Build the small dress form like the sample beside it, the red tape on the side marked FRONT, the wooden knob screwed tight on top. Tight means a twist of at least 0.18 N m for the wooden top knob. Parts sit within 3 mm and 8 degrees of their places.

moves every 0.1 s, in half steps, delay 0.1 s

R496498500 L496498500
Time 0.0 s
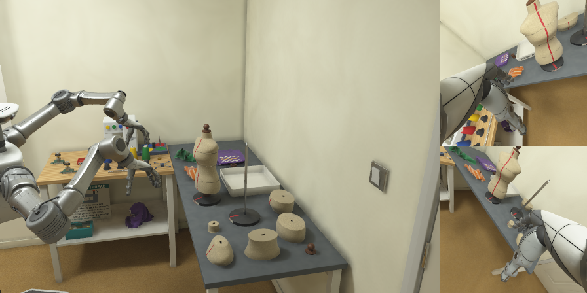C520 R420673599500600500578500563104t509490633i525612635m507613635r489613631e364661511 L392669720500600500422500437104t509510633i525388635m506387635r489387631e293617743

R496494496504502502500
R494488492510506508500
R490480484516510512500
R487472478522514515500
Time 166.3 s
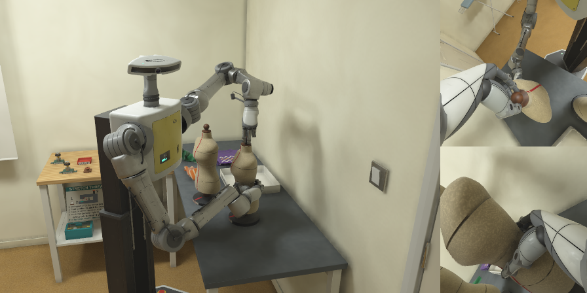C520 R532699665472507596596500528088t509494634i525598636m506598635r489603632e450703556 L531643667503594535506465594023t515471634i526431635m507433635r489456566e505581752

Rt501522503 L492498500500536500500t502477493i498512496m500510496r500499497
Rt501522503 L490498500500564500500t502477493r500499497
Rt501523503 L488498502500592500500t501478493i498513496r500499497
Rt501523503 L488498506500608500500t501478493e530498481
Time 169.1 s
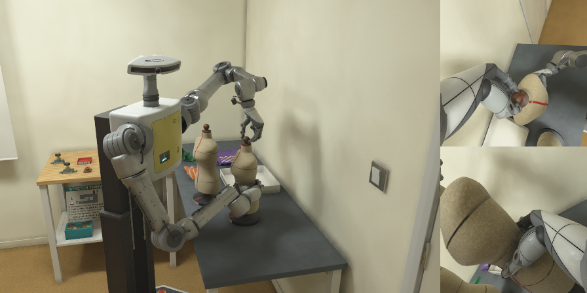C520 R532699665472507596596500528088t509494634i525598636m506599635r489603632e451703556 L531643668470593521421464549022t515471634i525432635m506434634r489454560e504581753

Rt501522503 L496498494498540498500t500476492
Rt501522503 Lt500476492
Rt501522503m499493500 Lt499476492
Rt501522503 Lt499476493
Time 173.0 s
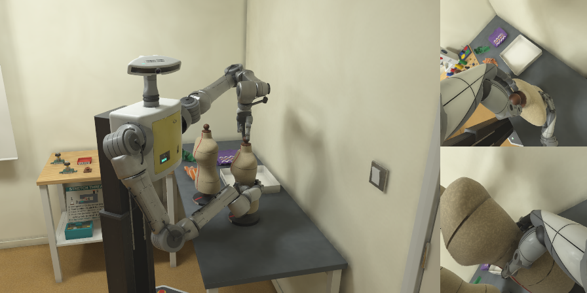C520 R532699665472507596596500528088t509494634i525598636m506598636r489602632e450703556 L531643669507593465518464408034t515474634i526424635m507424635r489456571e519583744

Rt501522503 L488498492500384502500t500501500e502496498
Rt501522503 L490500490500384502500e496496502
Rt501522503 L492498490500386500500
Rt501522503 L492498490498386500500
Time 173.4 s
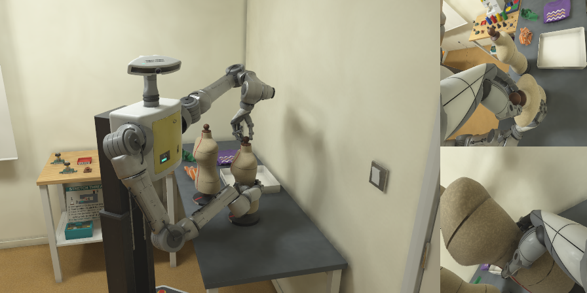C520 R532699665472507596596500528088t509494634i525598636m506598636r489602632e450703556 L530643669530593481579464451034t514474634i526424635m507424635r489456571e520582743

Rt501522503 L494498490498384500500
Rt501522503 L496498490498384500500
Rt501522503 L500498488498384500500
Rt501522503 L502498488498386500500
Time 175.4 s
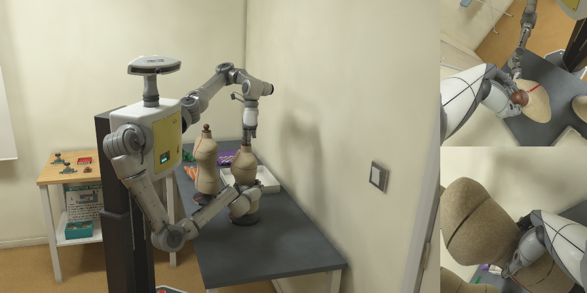C520 R532699665472507596596500528088t509494634i525598636m506598636r489602632e450703556 L531643667503593536506464593028t515473635i526429636m507429635r489456571e506582752

Rt500523503 Lm500505500
Rt500523503 Li500499500m500506500
Rt500522503 Lt501493499i499503500m500503499
Rt500522503 Lt502478494i498511498m499510495r500500498
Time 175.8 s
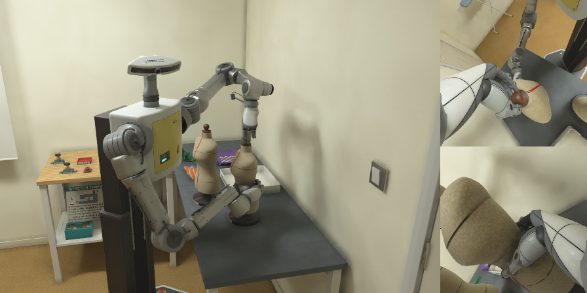C520 R532699665472507596596500528088t509494634i525598636m506598636r489602632e450703556 L531643667503593536506464593026t515473635i526429635m507433637r489456571e506582752

Rt500522503 Lt503469489i498514495m499514492r500500497
Rt500523503 Lt503470490r500500497
Rt500523503 Lt503470490i498514495m499515493r500500497
Rt500523503 L496498498500502500500t503471490r500500497
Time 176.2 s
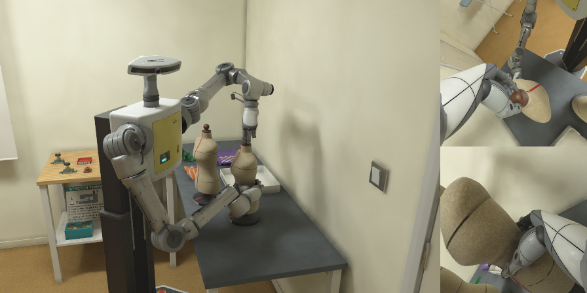C520 R532699665472507596596500528089t509493634i525598636m506598636r489602632e450703556 L531643667503593536506464593022t515470634i526431635m507434636r489456568e506582752

Rt500523503 L494498498500526500500t503471490i498514496r500500497
Rt500523503 L492498500500556500500t503469489i498515496r500499497
Rt500522503 L490498502500588500500t503469489i498515495r500499497e522496487
Rt500523503 L488498504500610500500t503468488i497516494m499517492r500499497e528498485
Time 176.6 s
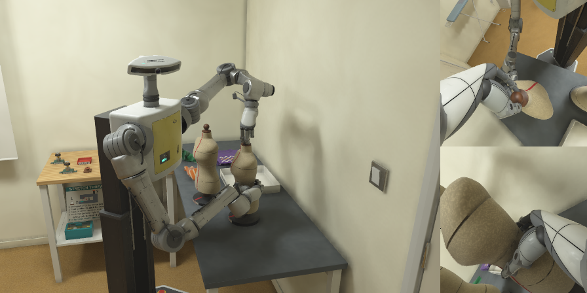C520 R532699665472507596596500528088t509494634i525598636m506598636r489602632e450703556 L530643667512593534530464588021t515470634i526431636m506433636r489455564e508582751

Rt500523503 L490498506500620500500t503465486i497519493m499519491r500499497
Rt500522503 L492498508500622502500t504462484i496521492m500521489
Rt500522503 L494498510500622500500t503463484r500499498
Rt500522503 L496498512500622500500t503463484
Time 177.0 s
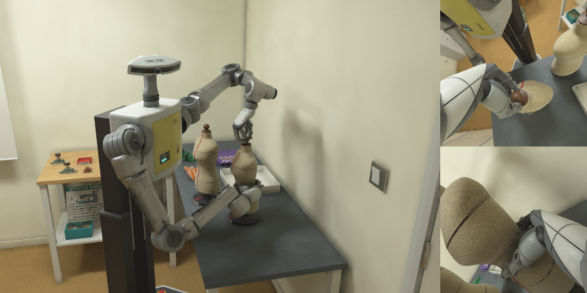C520 R532699665472507596596500528088t509494634i525598636m506598636r489602632e450703556 L530643667533593513586464536021t515469634i526431635m508433636r489454561e514582747

Rt500522503 L498498512502622500500t503463484
Rt500522502r500497500 L502498512502622500500t503463484
Rt500522502 L504498510502622500500t503463484e516494486
Rt500522502m500492499 L508498510502622500500t504463484
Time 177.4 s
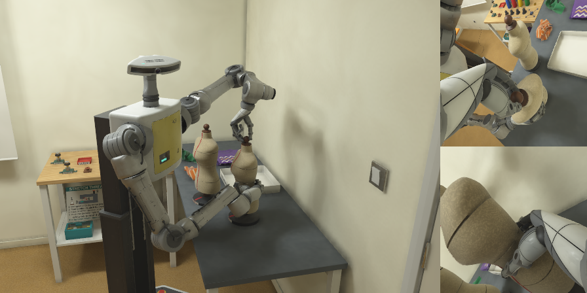C520 R532699665472507596596500528088t509495634i525599636m506599636r489603631e450703557 L530643668531593482583464457021t515469634i526431635m510433636r489454560e519584744

Rt500521502 L510498508502622498500t504463484
Rt500521502 L510498506502622498500t504463484
Rt500521503i499481500 L512498502502622496500t504462484i497520493
Rt500521503 L512498498502622496500t504462484
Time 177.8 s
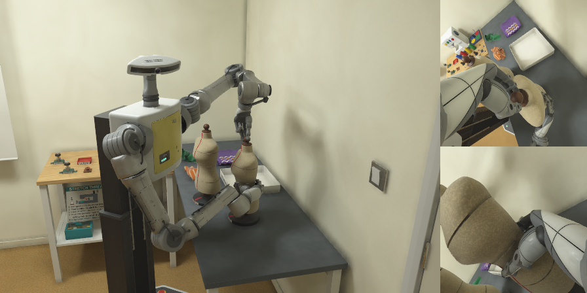C520 R532699665473507596596500527088t509495634i525599636m506599635r489603631e450703557 L530643669506593464520463409021t515470634i526431635m510433636r489454560e519583744

Rt500521503i499482500 L514498496502622496500t504462484
Rt500521502 L512498494502620498500t504462484i496519493
Rt500521502 L510498494500604496500t504462484
Rt500521502 L508498492500582496500t504462484
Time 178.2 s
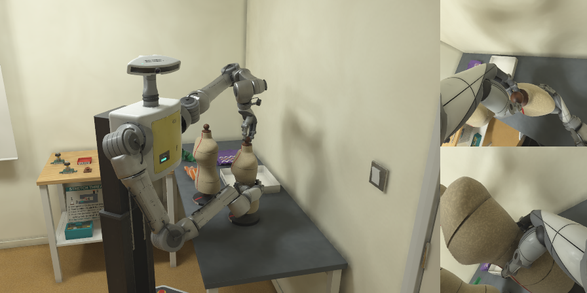C520 R532699665473507596596500527088t509495634i525599636m506599635r489603631e451703556 L531643669477593472445463425021t515470634i528432635m510433636r489454560e515582747

Rt500522503 L508498492500570496500t505461484i495518493
Rt499522503 L506498490498566496500t505461484
Rt499522503 L506498490498564496500t505461484
Rt499522502 L504498490498564496500t505461484
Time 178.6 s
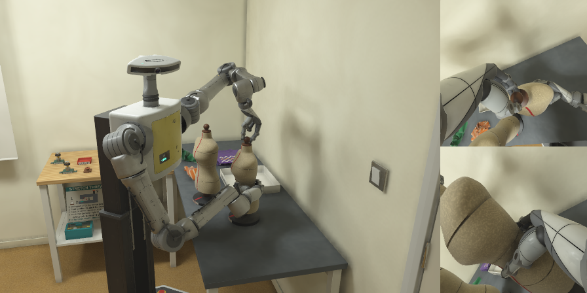C520 R532699664473507596596500527089t509494634i525598636m506599635r489602631e450703556 L531643669466593486416463461021t515470634i526432635m510433636r489454560e510582750

Rt499522502 L504498488498566496500t505461484
Rt499522502 L502498488498566496500t505461484
Rt499522503 L500498488498564498500t505461483
Rt499522503 L500498490496566498500t506461483
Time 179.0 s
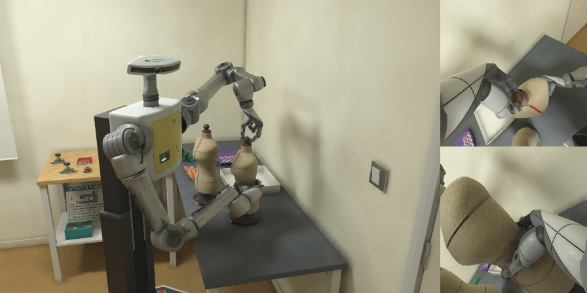C520 R532699665473507596596500527088t509494634i525598636m506599635r489602631e450703556 L531643668463593503407463503021t515470634i526432635m510433636r489454560e506581752

Rt499522503i499483500m500493500 L500498490496566498500t506461483m495522489
Rt499522502 L498496490496566498500t506461483
Rt499522502 L498496488498566498500t506461483m499520489
Rt499522502 L498496490498566498500t506461484i498519493m505516492
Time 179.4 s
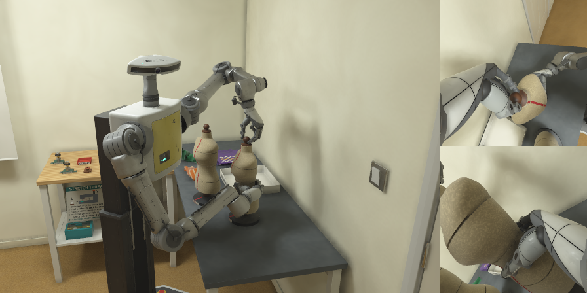C520 R532699665473507596596500527088t509494634i525598636m506599635r489602631e450703556 L531643668467593518419463545020t515470634i525432635m500436635r489454560e504581753

Rt499522503r500496501 L498496492496564498500t505462484m504516491
Rt499523503 L494496492496564498500t505462484m500517490
Rt499523503i499484500r500497500 L494496492498546498500t505462484
Rt499523503r500498500 Lt505463484i495520492
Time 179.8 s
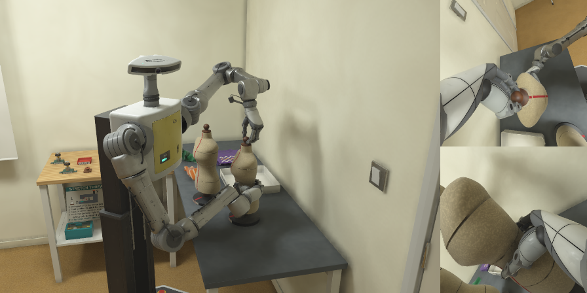C520 R532699664473507596596500527089t509493634i525597636m506598635r489601632e450703556 L531643668479593530445463575019t515469634i528431636m507436635r489454560e503581754

Rt499523503 Lt505463484
Rt499523503 Lt505463484i495521492m498517491
Rt500522503i499485500 Lt505463485
Rt500522503 L496498498500500500500t505463485i496522492m498515492
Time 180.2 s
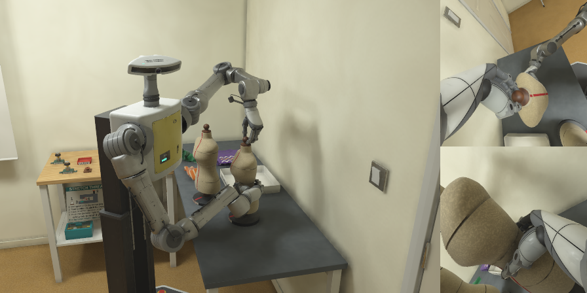C520 R532699664473507596596500527089t509493634i525597636m506598635r489601631e450703556 L531643668480593531449463577019t515469634i527430636m507437635r489454560e503581753

Rt500523503 Lt505463484
Rt500524503 Lt505463484
Rt500523503 Lt505463484
Rt500522503 Lt505463484
Rt500522503 Lt502478493i497512496m499508496
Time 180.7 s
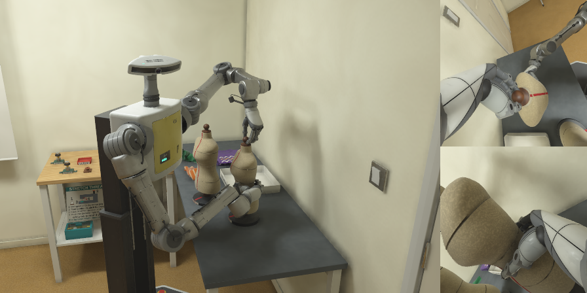C520 R532699665472507596596500528089t509493634i525597636m506598636r489601631e450703556 L531644668480593532449462577018t515469634i527431636m508438635r489454560e503581753

Rt500523503 Lt500498500i500501500m500501500
Rt500523503 Lt500501500i500499500m500499500
Rt500523503
Rt500522503 Lt500500499i500499499m500499499
Rt500522503
Rt500524503 Lt500503499i500495500m500496499
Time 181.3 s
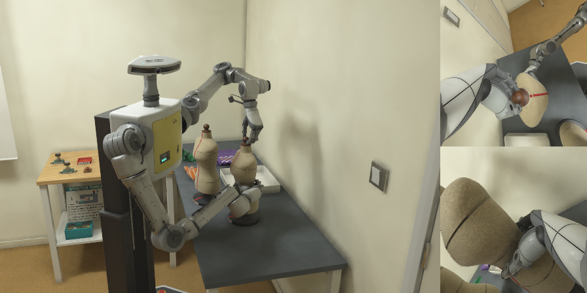C520 R532699665472507596596500528088t509493634i525597636m506598636r489601632e450703556 L531643668480593532449463578024t515472634i527429635m507435635r489454560e503582753

Rt500523503 Lt499505500i499493500m500488499r500502505
Rt500523503 Lt499505500i499495500m500487499
Rt500524503 Lt500502500i499499500m500492500r500500507
Rt500524503 L500496498498488498500t500499501m500499501r500501506
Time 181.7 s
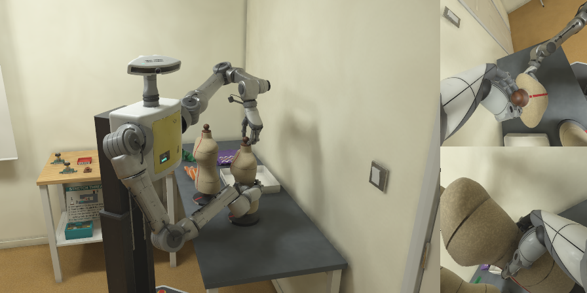C520 R532699665472507596596500528088t509493634i525597636m506598636r489601632e450703556 L531643668480593531449463578038t514477633i526422635m507423634r489456564e503581753

Rt500523503 L500496498496462498500t500498501r500501505
Rt500523503 L502496498498434498500r500501503
Rt501523503 L502496500500412500500r500500502
Rt501524503 L502496504500402500500
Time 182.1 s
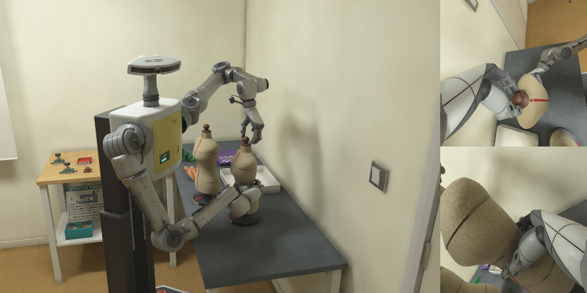C520 R532699665472507596596500528088t509493634i525597636m506598636r489601632e450703556 L531643667472593522426464558036t514476634i526423635m507423635r489456570e502581754

Rt501524503 L500498506500396498500
Rt501523503 L498498506500396498500t500498499
Rt501523503 L498498506500396500500
Rt501523503 L498498506502396500500t501497499
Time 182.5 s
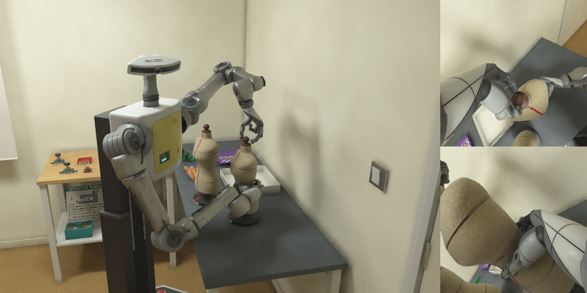C520 R532699665472507596596500528088t509493634i525597636m506598636r489601632e451703556 L532643668465594497407465494037t514476634i526423635m507423635r489456571e504581753

Rt501523503 L494498508502396500500
Rt501523503 L492500506502402500500t501496500
Rt501523503 L492500504502416500500e535504479
Rt501523503 L494498502502440500500
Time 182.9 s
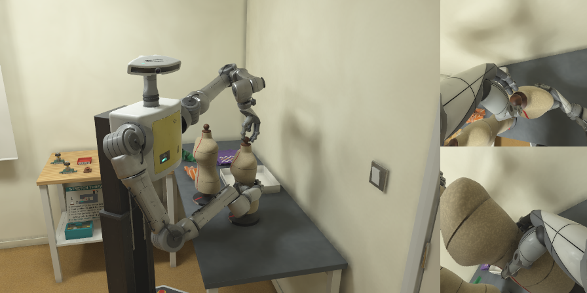C520 R532699665472507596596500528088t509493634i525597636m506598636r489601632e451703556 L532643669475593474434464434036t514476634i526423635m507423635r489456571e511583749

Rt501523503 L496498500502470502500
Rt501523503
Rt501523503
Rt501523503
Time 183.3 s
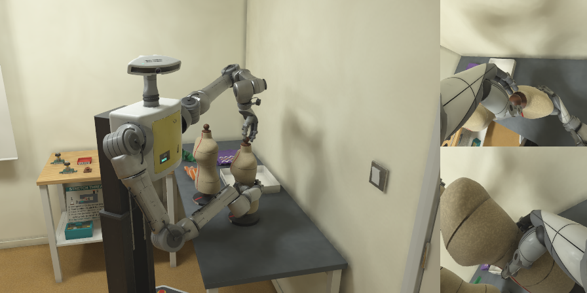C520 R532699665472507596596500528088t509493634i525597636m506598636r489602632e451703556 L532643669480593470448464422035t514475634i526423635m507423635r489456571e515583747

Rt501523503r499498500 Lt500499500i500503500m499503500
Rt501523503 Lt500499500i500505500m499505500
Rt501523503 Lt500499500m500505500
Rt501523503 Lt500499500i500505500m500505500
Rt501523503 Li500505500m500505500
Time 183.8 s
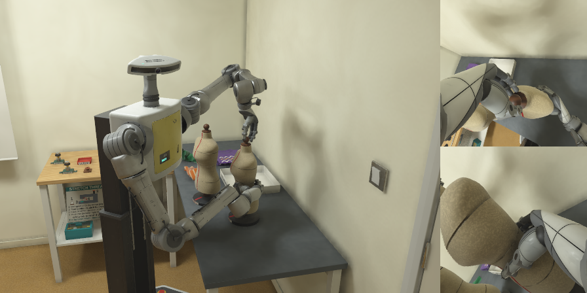C520 R532699665472507596596500528088t509493634i525597636m506598636r488602631e451703556 L532643669480593471448464422031t514475634i526428635m507428635r489456571e515583747

Rt501523503 Li500505500m500505500
Rt501523503r500497500 Lt500499500i499505500m500505500
Rt501523503 Li499505500m500500499
Rt501523503 Li500505500m500499499
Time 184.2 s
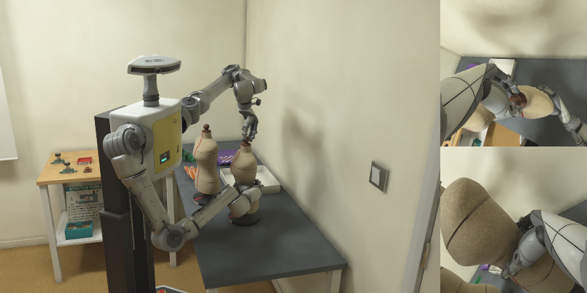C520 R532699665472507596596500528088t509493634i525597636m506598636r488601631e450703556 L532643669480593471448464422027t514475634i526434635m507432636r489456571e515583747

Rt501523503 Li500503500
Rt501523503 Lt502484497i499505498m500508498r500500499
Rt501523503 Lt503472492i498511495m499514495r500500497
Rt501523503 Lt503473492
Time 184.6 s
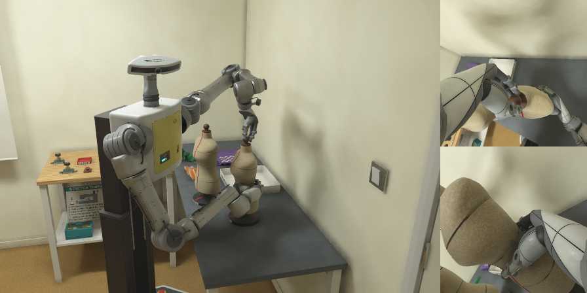C520 R532699665472507596596500528088t509493634i525597636m506598636r489601631e450703556 L532643669480593471448464422023t515474634i526437635m507432635r489456571e515583747

Rt501523503 Lt503471490i498512495m499514494r500500497
Rt501523503 Lt503468489i497513495m499516493r500500497
Rt501523503 Lt504464487i496514494m499518492r500500497
Rt501523503 L496498500500510498500t504461484i496516493m499520490r500499497
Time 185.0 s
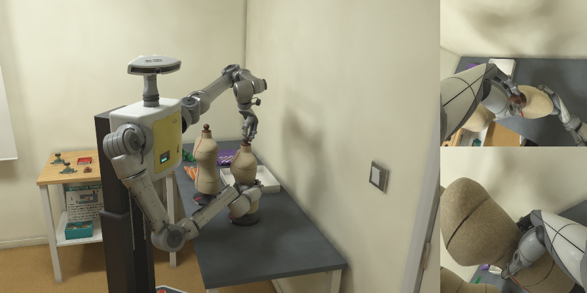C520 R532699665472507596596500528088t509493634i525597636m506598636r489601631e451703556 L532643669480593471448464422021t515472634i526438635m506432635r489456567e515583747

Rt501523503 L498498498500532500500t504461484r500499497
Rt501523503 L498498498500550500500t504462484r500499497
Rt501523503 L498498498500560500500t504462484r500499497
Rt501523503 L498498498500562500500t503463485
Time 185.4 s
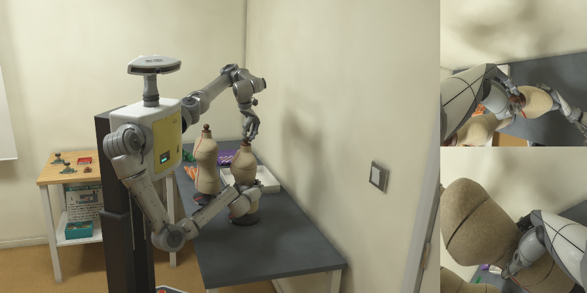C520 R532699665472507596596500528088t509493634i525597636m506598636r489601631e451703556 L532643668473593476431464437019t515471634i525439634m503433635r489455563e513583748

Rt501523503 L498500498500562500500t503464486m503521490r500499498
Rt501523503 L500500498500556498500t502465486i498512495m503523488
Rt501523503 L498500500500540498500t502466486i498508497r500499499
Rt501523503i499484500 L496500502502528498500t501467486i499503499
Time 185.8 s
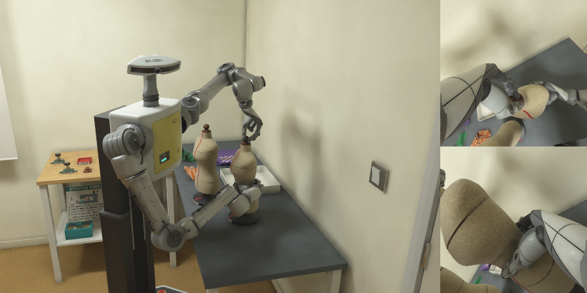C520 R531699665472507596596500528088t509494634i525598636m506598636r489602631e450703557 L532642667466593488412464470011t516467633i524448631m510432636r489454560e509582751

Rt501522503 L498502502502522500500t501468486i500501500
Rt501522502 L498502502500522500500t501469487m495523488
Rt501522502 L498502504500520500500t501470487m495524487
Rt500522502i499483499 L496502504500528498500t500473489i499505497m499523488
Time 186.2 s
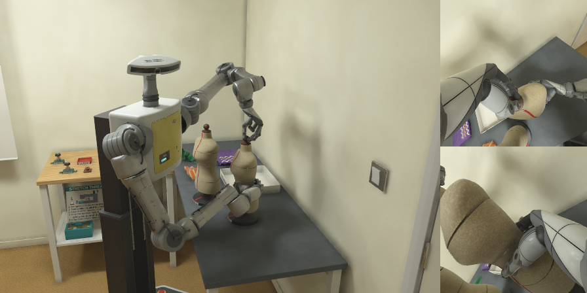C520 R531698666472507596596500528088t509495634i525598636m506599636r489602631e451703557 L532642667465593493408464484004t517461631i524448631m502433635r489453560e508582751

Rt500521502m500492499 L496502502500544500500t502473488i498510496m502522491
Rt500521502 L496500500502556500500t503473488m499519492
Rt501523503i499486500m500494499 L494498498502560500500t502477489
Rt501523503r500497501 L492498496500550498500t501480490i496518493m502510496
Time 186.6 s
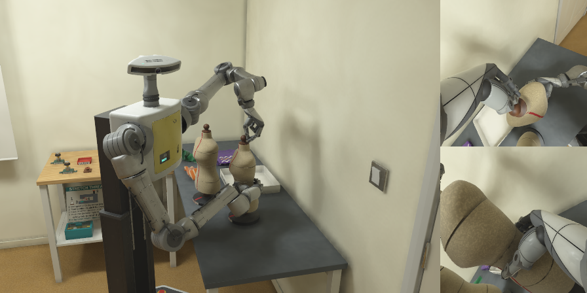C520 R531698666472507596596500528088t509492633i525595635m507596635r489601631e450703557 L532643667465593505407464513000t519448628i526442634m505448630r489453560e505582752

Rt501524503 L490498498500528500500t501482490
Rt501524503m499496500 Lt501482490i497521491
Rt501524503r500499500 Lt497512506i506500500m500494504r500503508
Rt501524503 Lt498509506i505504500r500503511
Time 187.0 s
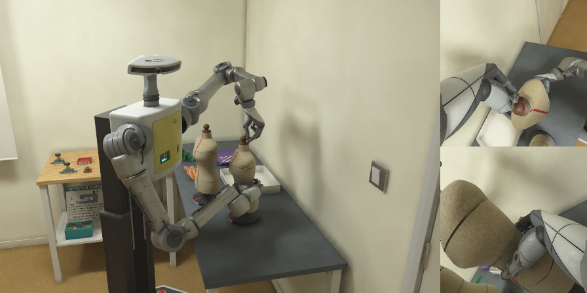C520 R531698665472507596596500528088t509492633i525595636m506596635r489601632e450703557 L532643667466594511411465529000t519448628i523441636m507449631r489453560e504581753

R498498500500500500500t501524503 L496498498500500500500t498508506
Rt502524503 Lt498507505
Rt502524503r499498500 Lt499503501i497509497m500502499
Rt502524503 Lt500488494i495517494m499510496r500500498
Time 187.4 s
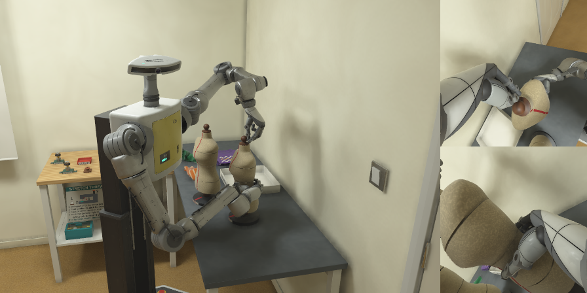C520 R531699665472507596596499528088t509492633i525596636m506597636r489601632e450703557 L533642667466594511411465529000t519447632i528439637m507445634r489456571e504581753

Rt502524503 Lt502476486i493523490m498516491r500500497
Rt501518503i499490500m500497500 Lt503474484i493524489m498516491
Rt500506501i500497500m500499500r500499500 Lt500489494i496509496m499502497r500500499
Rt500499500i500501500m500501500r500501500 Lt496523503i498486501m500480502r500500502
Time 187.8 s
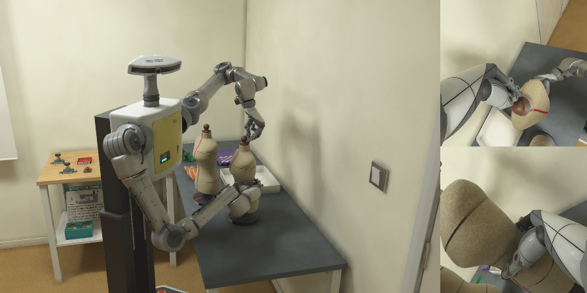C520 R531698665472507596596499528088t509492633i525596636m506597636r489601632e450703557 L533643667467594511411465529000t520445630i529443636m507449633r489456568e504581753

R496498498 Lt493542504i499466501m501459503r500500503
Rm500501500r500501500 Lt492543505i500466500m501464503
Rt500501500i500501500r500502500 Lt492547501i499477499m500478500
Rt500501500i500503500m500503500r500504500 Lt494538497i498492498
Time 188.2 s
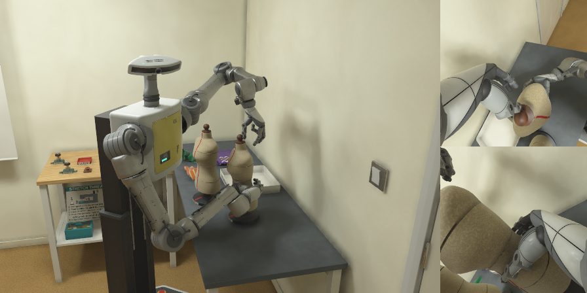C520 R531698665472507596596500528094t508488632i525597636m506598636r489602632e450703557 L533643667467594511411465529047t515473634i528409637m507411636r489456571e504581753

Rt500497498i500509500m500509500r500508500 Lt495534496
Rt499493495i500516498m500515499r500511499 Li499500499
Rt499490493i500516496m500516497r500512497
Rt499489495i500514494m500514494r500511495 Lt499510498
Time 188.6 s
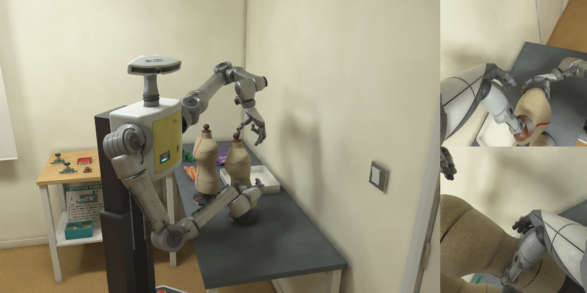C520 R531698665472507596596500528104t508483629i525610635m506610635r489613631e450703557 L532643667466593511411464529083t510505631i526406636m507407635r489456571e504581753

Rt499490497i500512494m500512494r500509494 Lt501492502
Rt499493498m500508495r500507495 Lt502485504
Rt500497499 Lt502483503i500501500
Rt500501500
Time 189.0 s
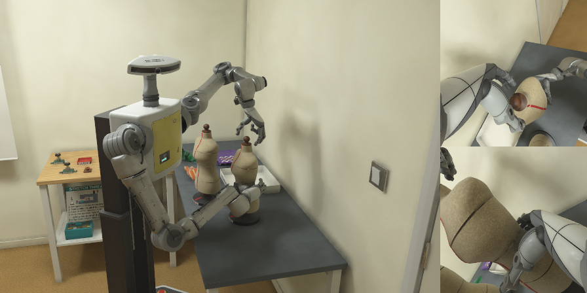C520 R531698665472507596596500528104t507474626i525624628m506624628r488624625e450703557 L532643667466594511411465529077t510499633i526406635m507407635r489456571e504581753

Rt500501500
Rt500502500 L496494500
Rt500502500 L494476500500492500500
Rt500502500 L494452502500480500500
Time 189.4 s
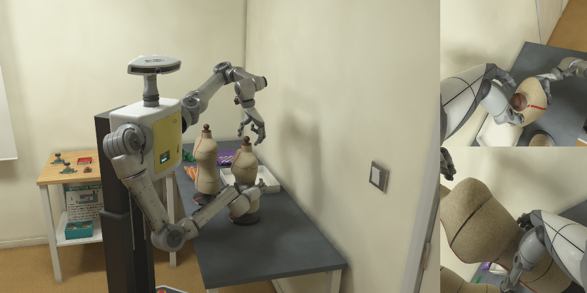C520 R531699665472507596596500528104t507477626i525625628m506625628r488625624e450703557 L532642667466593511411464528069t512492634i526406635m507407635r489456571e504581753

L496426500500470500500
L500410500500466500500
Rt500499500 L502400498500466500500
R500498496 L504402498500466500500
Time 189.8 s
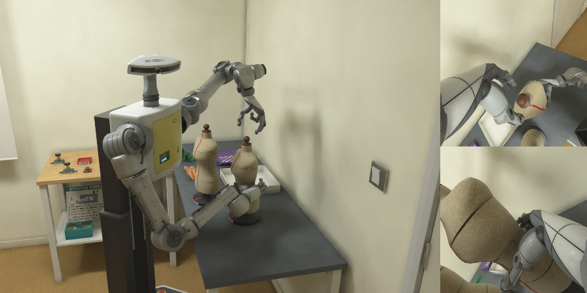C520 R531698665472507596596500528104t508479627i525625628m506625628r488625624e450703557 L532627667465594503407465509069t512492634i526406635m507407635r489456571e504580752

R505498476 L502422498502472500500
R513498452 L502444498502480500500
R518498430 L498470496
R520496415 L498488496
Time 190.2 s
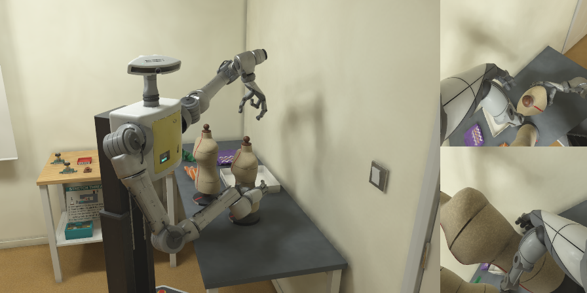C520 R533698659472507596596500528104t507478627i525625628m506625628r488625624e451702553 L533612667465594497407465492069t512492634i526406635m507407635r489456571e510579749

R522492409
R524486409
R522482415
R518482426
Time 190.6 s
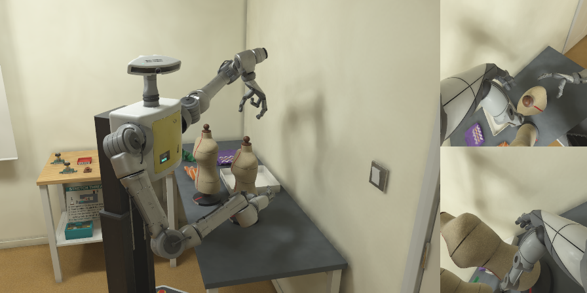C520 R538697641472507596596500528104t507478627i525625628m506625628r488625624e452699541 L533612667465594497407465492069t512492634i526406635m507407635r489456571e511579748

R515486442
R509490458
R503494478
hold
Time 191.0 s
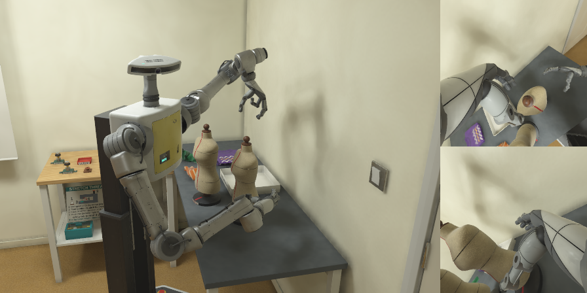C520 R542695630472507596596500528104t507478627i525625628m506625628r488625624e453697534 L533612667465594497407465492069t512492634i526406635m507407635r489456571e511579748

hold
hold
R495502524500498500500t500503501i500495503m500497502r500497502 L496500502500470500500t501497500i500504500m500504500
R491504548500496500500t501505502m500495503r500496503 L494504504500438500500t501493500i500507500m500507500
R488506562500494500500m500495503r500496503 L492508508500412500500t502490500i500510500m500510500
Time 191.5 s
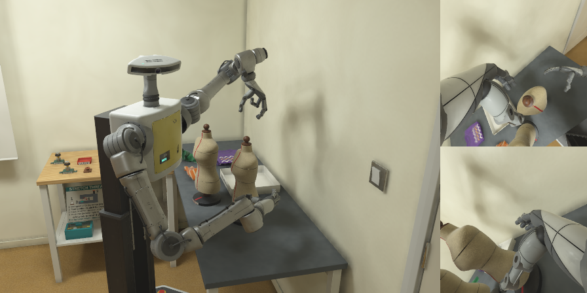C520 R541695631471507596596500529104t507478627i525624629m506625628r488624624e453697534 L533612667465594495407465486068t512492634i526407635m507407635r489456571e511579748

R486508564500492500500t500502501i500497501m501500500 L490512512500398500500t501495500i500505500m500505500e522498483
R486506562500494500500t500508502i499494502m500499500 L488518510500388500500t501496500i500505500m500505500e524498483
R485504558500496500500t500501501i499500500m500499501 L486520508502386500500t500497500e522494485
R487502548500498500500t499503501i500499501m500498501 L484524508502386502500t500498500i500502500e518494486
